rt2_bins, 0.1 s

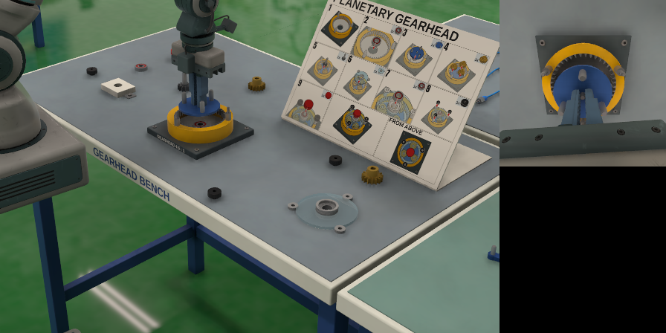R 473 -41 81, 0 0 -100, 21 -98 0, 7. Base. Camera -394 -1373 843, 52 69 -50, 80 -60 1

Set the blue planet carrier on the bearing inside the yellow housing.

0 128 128 124 128 128 128 255 128 128 128
